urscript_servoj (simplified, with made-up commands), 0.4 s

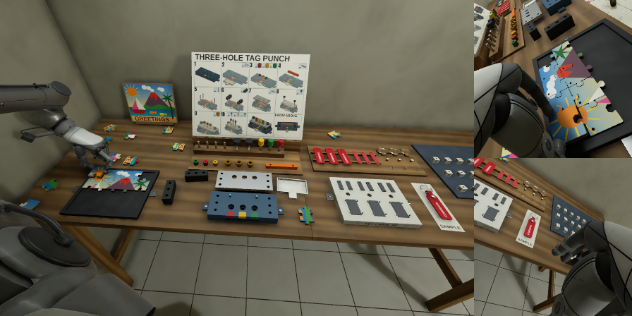R joints 49 116 -53 118 -80 42 -165, 479 -427 1050, 0 0 -100, 99 14 0, 104, tips 9 -10 133, 25 112 135, 7 113 135, -11 113 131. L joints 23 100 -52 68 151 -76 -98, 370 706 868, -11 -5 -99, -47 88 1, 21, tips 15 -24 122, 18 -74 124, 7 -49 68, -11 -47 61. Torso joints 679. Base. Head 28 42. Camera 127 40 1385, 66 35 -67, 47 -88 0
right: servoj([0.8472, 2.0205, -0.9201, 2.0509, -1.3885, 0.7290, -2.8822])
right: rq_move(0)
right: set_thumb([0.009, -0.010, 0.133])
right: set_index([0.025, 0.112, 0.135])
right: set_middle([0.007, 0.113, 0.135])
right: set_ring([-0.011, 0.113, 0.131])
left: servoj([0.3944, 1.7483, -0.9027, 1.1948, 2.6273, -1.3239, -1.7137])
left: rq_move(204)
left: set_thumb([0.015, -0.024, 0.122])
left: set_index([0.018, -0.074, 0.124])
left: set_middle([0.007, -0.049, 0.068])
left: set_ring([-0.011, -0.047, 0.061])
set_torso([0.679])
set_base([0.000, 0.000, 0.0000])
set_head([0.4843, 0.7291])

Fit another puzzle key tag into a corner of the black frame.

left: servoj([0.3916, 1.7365, -0.9017, 1.1808, 2.6294, -1.3280, -1.7205])
left: rq_move(241)
left: set_thumb([0.016, -0.035, 0.120])
left: set_index([0.019, -0.064, 0.120])
